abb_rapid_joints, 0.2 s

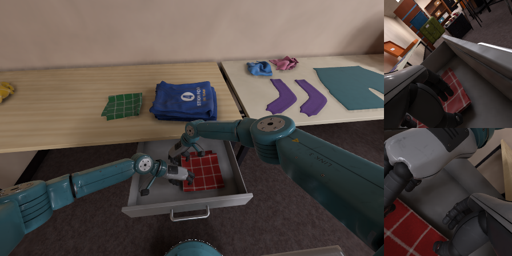R joints 76 2 -111 47 114 -41 -58, 509 8 693, 0 -17 -98, 0 98 -17, 35, tips 15 22 124, 21 72 125, 4 72 125. L joints 53 28 -85 83 91 -34 -56, 402 6 693, 0 -17 -99, 0 99 -17, 36, tips 15 -22 125, 21 -72 125, 4 -72 125. Torso joints 277. Base. Head -6 49. Camera 158 -8 1329, 66 -7 -75, -10 -99 0
T_ROB_R: MoveAbsJ [75.9,2.0,-111.3,46.6,113.9,-40.7,-58.0], vmax, fine, tool0;
T_ROB_R: g_MoveTo 35.3;
T_ROB_R: Set_thumb [15.0,21.7,124.2];
T_ROB_R: Set_index [21.3,72.1,125.4];
T_ROB_R: Set_middle [4.2,72.0,125.3];
T_ROB_L: MoveAbsJ [53.3,27.6,-84.8,83.2,90.9,-34.1,-55.8], vmax, fine, tool0;
T_ROB_L: g_MoveTo 35.5;
T_ROB_L: Set_thumb [14.9,-21.7,124.5];
T_ROB_L: Set_index [21.4,-72.1,125.3];
T_ROB_L: Set_middle [4.3,-72.4,125.4];
Set_torso [277.0];
Set_base [0.0,0.0,0.0];
Set_head [-5.7,48.7];

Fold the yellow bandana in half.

T_ROB_R: MoveAbsJ [78.4,5.3,-110.3,52.9,113.4,-40.1,-55.7], vmax, fine, tool0;
T_ROB_R: g_MoveTo 39.1;
T_ROB_R: Set_thumb [15.0,20.3,124.2];
T_ROB_R: Set_index [21.3,73.6,125.3];
T_ROB_R: Set_middle [4.2,73.5,125.3];
T_ROB_L: MoveAbsJ [56.5,29.3,-86.4,88.7,85.3,-35.4,-46.6], vmax, fine, tool0;
T_ROB_L: g_MoveTo 39.2;
T_ROB_L: Set_thumb [14.9,-20.3,124.5];
T_ROB_L: Set_index [21.4,-73.6,125.3];
T_ROB_L: Set_middle [4.3,-74.4,125.4];
Set_base [0.0,0.2,0.0];
